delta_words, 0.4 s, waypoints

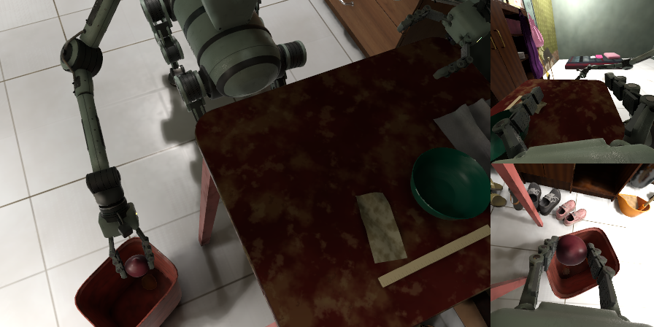R -235 1054 251, 23 75 -62, -94 0 -35, 56. L 388 649 609, -86 7 -51, -52 -16 84, 116. Camera 1489, 3 89 46, 100 -4 0

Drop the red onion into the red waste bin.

R left 36 down 79 near 23 cw 5 close 9 L tipaway 0
